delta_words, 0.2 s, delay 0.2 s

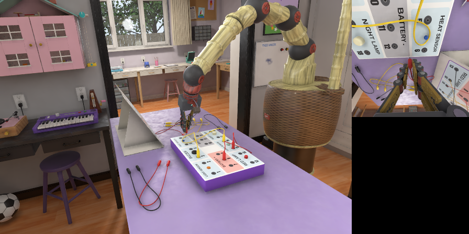R 22 398 968, -14 92 36, -94 -1 -34, 11. Base. Camera 490, -2 34 94, 100 6 0

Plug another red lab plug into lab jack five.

R left 1 up 55 near 11 tipaway 0 close 6 B500500500
